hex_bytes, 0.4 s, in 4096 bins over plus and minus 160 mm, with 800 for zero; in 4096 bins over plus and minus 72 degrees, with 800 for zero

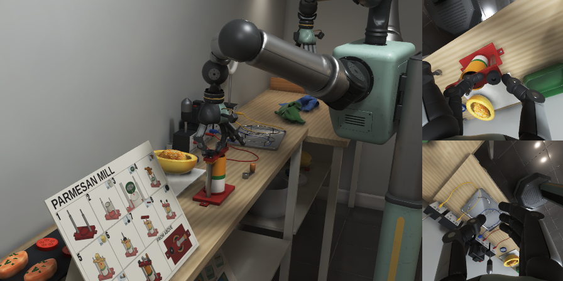R 394 377 2285, -1 100 0, 56 0 -83, 24, tips 0 -22 144, 23 20 146, 0 20 146, -23 19 146. L 27 528 1576, 0 100 -1, -79 0 -61, 32, tips 0 26 145, 23 -102 129, 0 -24 146, -23 -103 129. Base. Camera 697, 1 30 95, 100 -5 0

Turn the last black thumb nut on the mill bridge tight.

800800800800800800CF98008008008008008008008008008008008007F980C8047FF80386CCF68007C3801800800800800833801800800800800800800
